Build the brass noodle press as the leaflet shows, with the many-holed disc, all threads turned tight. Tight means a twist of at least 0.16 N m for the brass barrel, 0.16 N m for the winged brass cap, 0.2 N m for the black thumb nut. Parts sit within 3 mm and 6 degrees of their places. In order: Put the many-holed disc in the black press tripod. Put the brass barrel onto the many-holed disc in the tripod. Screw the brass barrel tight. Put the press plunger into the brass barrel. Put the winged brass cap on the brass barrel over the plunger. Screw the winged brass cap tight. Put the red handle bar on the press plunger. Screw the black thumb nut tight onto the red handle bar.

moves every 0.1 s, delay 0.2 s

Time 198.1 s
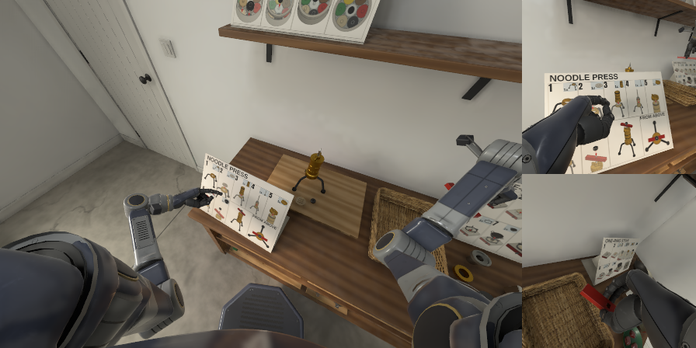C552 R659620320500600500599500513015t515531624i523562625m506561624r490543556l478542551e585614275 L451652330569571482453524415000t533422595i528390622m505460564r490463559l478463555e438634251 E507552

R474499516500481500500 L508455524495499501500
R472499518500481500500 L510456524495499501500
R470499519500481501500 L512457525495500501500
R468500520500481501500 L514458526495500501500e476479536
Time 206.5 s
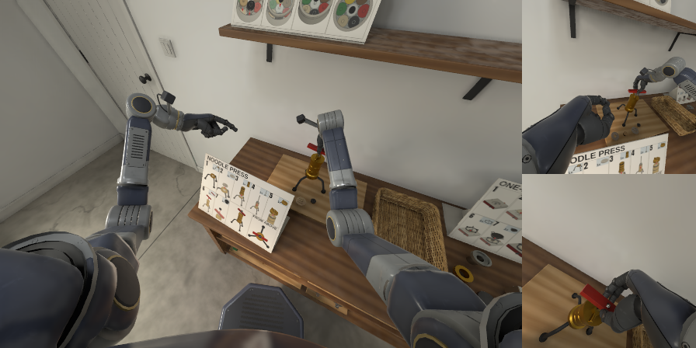C552 R565632386501600500553499585015t515531624i523562625m506561624r490543556l478542551e556610290 L468599362563569466453500412000t533422595i528390622m505460564r490463559l478463555e416609293 E507552

hold
hold
R501499498t502512497i499493498m500494498
R501498498499499501500t501504499i500498499m500498499
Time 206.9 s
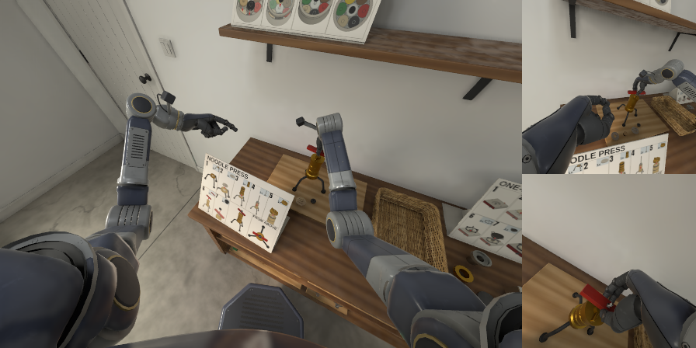C552 R565634386501600500553499585015t515532624i523562625m506561624r490543556l478542551e556611289 L468599362563569466453500412000t533422595i528390622m505460564r490463559l478463555e416609293 E507552

Rt500499500i500501500m500501500
Rt500498500i500502500m500502500
Rt500497500i500503500m500503500
hold
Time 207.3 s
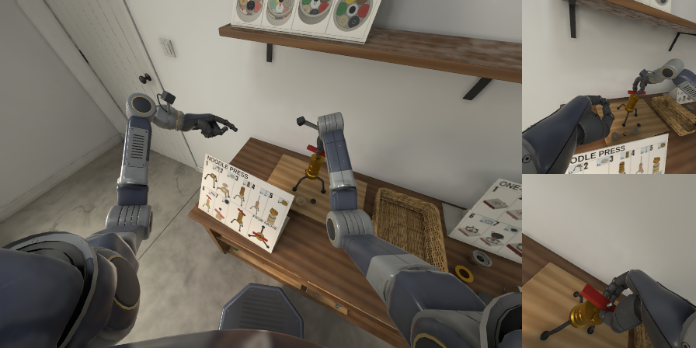C552 R565634386500600499553501585018t515530624i524564625m506563625r490543556l478542551e556610289 L468599362563569466453500412000t533422595i528390622m505460564r490463559l478463555e416609293 E507552

hold
hold
hold
R501499499
Ri500501500m500501500r500499502l500499501
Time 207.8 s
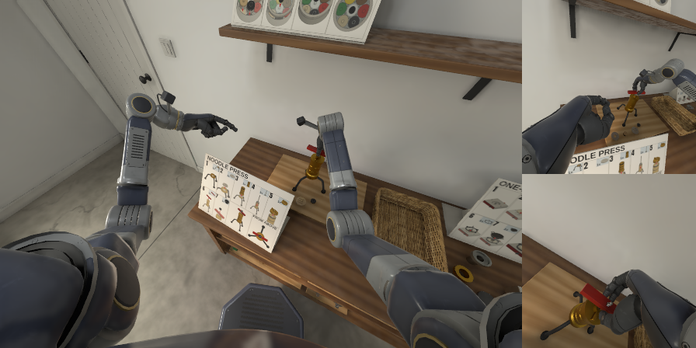C552 R565634386500600499553501585023t515528624i524566625m506565625r490543556l478542551e556610290 L468599362563569466453500412000t533422595i528390622m505460564r490463559l478463555e416609293 E507552

Rt500499500m500502500r500498505l501497503
R501499499t500498500r500499504l500499504
Rr500497504l500499503
R501495499501498500500t500490500i500509500m500509500r500498504l501499506
R501489499501496500500t500484501i500516500m500516501
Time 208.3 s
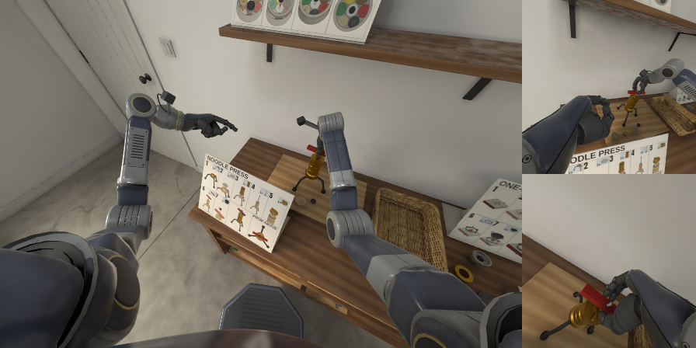C552 R565633386500600499553501585026t515527624i524567625m506567625r490542560l478540554e556610290 L468599362563569466453500412000t533422595i528390622m505460564r490463559l478463555e416609293 E507552

R498481492500492500500
R493473480500487501500r500500502
R488475467501484501500
R485485456500482501500
